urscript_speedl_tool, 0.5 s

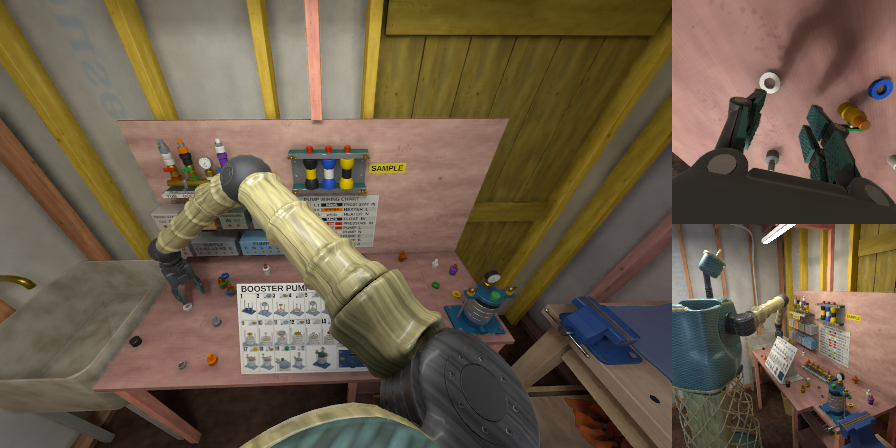R -575 738 565, 2 100 -1, 65 0 76, 56. Base. Head -49 35. Camera 822, 0 58 81, 100 0 0

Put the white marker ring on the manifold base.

speedl(in_tool([0.049, -0.058, 0.048, 0.00, 0.00, 0.00]), a=5)
rq_move(128)
set_base([0.000, 0.000, 0.000])
set_head([0.00, 0.00])
